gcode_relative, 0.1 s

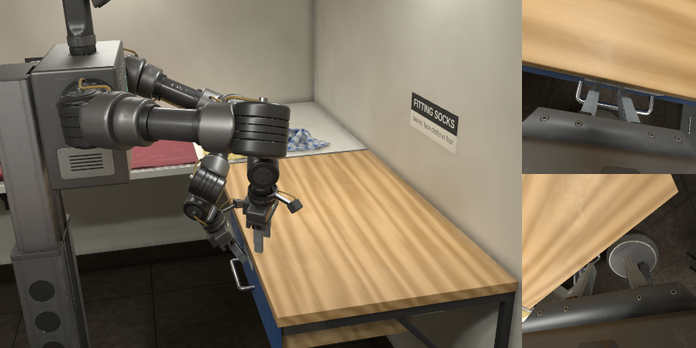R 427 -191 918, 0 21 -98, -45 -87 -18, 50. L 403 52 746, 53 2 -85, 4 -100 0, 30. Base. Camera 227 -1488 1608, 14 92 -37, 99 -17 -3

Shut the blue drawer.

T2 G91 G1 X-9.3 Y1.1 Z3.9 A0.0 B1.2 C0.0 S50.3
